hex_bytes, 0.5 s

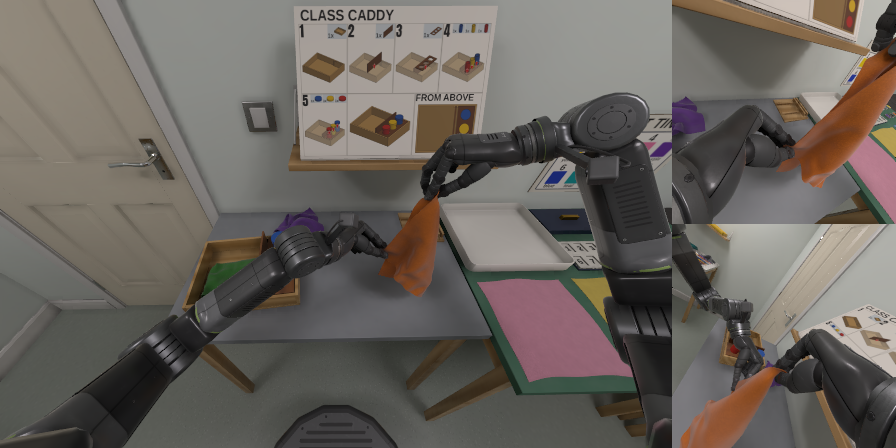R 174 255 348, -41 90 10, -88 -43 23, 0, tips 14 38 125, 24 47 125, 7 50 126, -10 43 56, -22 42 50. L 108 423 346, 79 61 -7, -9 0 -100, 0, tips 16 -38 126, 25 -49 125, 7 -50 127, -10 -43 56, -22 -42 51. Base. Head 0 42. Camera 612, 0 70 72, 100 0 0

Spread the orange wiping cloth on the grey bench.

87279D7C185E89C94BFFF8008008008008008008008008008008008008008008008258AC76278F7CB7E1FFF800800800800800800800800800800800800800800800800800800800800
